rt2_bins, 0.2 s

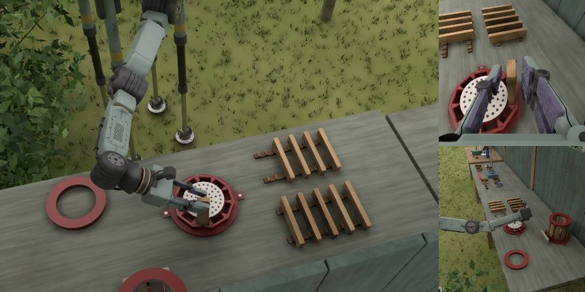R 873 -304 957, 51 68 -52, 80 -60 0, 30. Base. Camera 1361 -658 2058, -44 37 -82, 59 81 5

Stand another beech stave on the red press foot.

0 127 132 147 123 126 129 191 128 128 128
